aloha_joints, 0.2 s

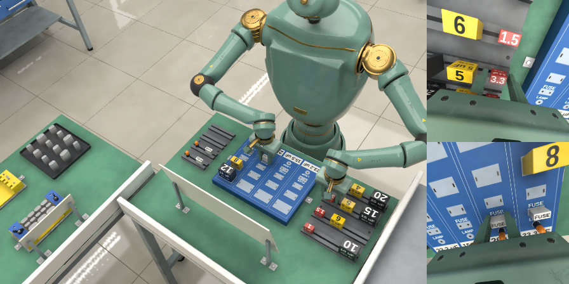R joints 81 16 -93 104 105 -105 125, 402 -15 43, -1 0 -100, -6 -100 0, 29. L joints 62 56 -69 114 103 -108 86, 428 263 35, -1 -1 -100, -5 -100 1, 43. Torso joints 292. Base. Camera 1229 506 1333, -47 -44 -76, -57 81 -12
[1.083, 0.974, -1.196, 1.992, 1.793, -1.881, 1.504, 0.39, 1.421, 0.284, -1.615, 1.818, 1.837, -1.840, 2.186, 0.26, 0.292, 0.000, 0.000, 0.000]

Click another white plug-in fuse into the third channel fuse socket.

[1.083, 0.973, -1.195, 1.991, 1.792, -1.879, 1.503, 0.39, 1.410, 0.284, -1.618, 1.813, 1.823, -1.833, 2.179, 0.00, 0.292, 0.000, 0.000, 0.000]
